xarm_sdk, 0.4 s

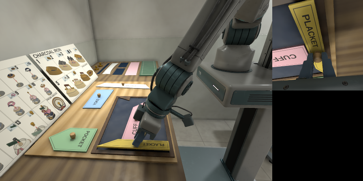R 478 352 48, 42 -4 -91, 11 99 1, 16. Base. Camera 444 680 369, 9 -90 -42, -100 -9 -3
arm.set_servo_cartesian([478.0, 352.4, 47.7, 179.3, 24.8, 173.2])
arm.set_gripper_position(127)
base.move(0.0, 0.0, 0.0)

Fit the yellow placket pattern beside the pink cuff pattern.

arm.set_servo_cartesian([480.0, 350.1, 46.7, 179.2, 25.1, 173.2])
arm.set_gripper_position(0)
base.move(-0.1, 0.0, 0.0)
